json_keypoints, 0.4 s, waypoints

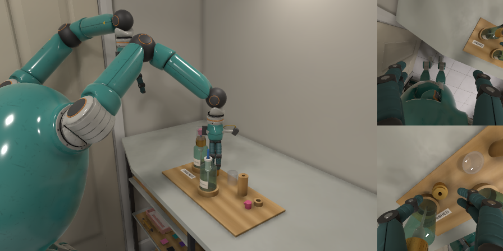R 465 -387 66, -1 0 -100, -82 -58 1, 67, tips 0 -43 145, 12 41 147, -12 42 147. L 366 -65 320, 0 0 -100, 0 -100 0, 126, tips 0 75 145, 12 -74 147, -12 -74 147. Camera -326 -880 533, 75 57 -33, 61 -80 -1
{"right": {"points": [466.5, -387.3, 185.7, 500.5, -361.6, 65.4, 429.4, -412.2, 66.1], "thumb": [0.0, -42.7, 145.4], "index": [11.5, 41.5, 146.9], "middle": [-11.5, 41.8, 146.8]}, "left": {"points": [366.2, -64.8, 439.5, 366.2, -137.8, 319.5, 366.0, 8.3, 319.6], "thumb": [0.0, 75.2, 145.4], "index": [11.5, -74.1, 146.5], "middle": [-11.5, -74.1, 146.5]}}

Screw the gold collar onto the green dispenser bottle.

{"right": {"points": [466.8, -386.7, 180.5, 495.8, -364.8, 60.1, 434.2, -408.4, 61.0], "thumb": [0.0, -33.7, 145.4], "index": [11.5, 33.5, 146.9], "middle": [-11.5, 33.8, 146.8]}, "left": {"points": [366.0, -64.7, 439.7, 366.0, -137.8, 319.7, 365.9, 8.3, 319.7]}}
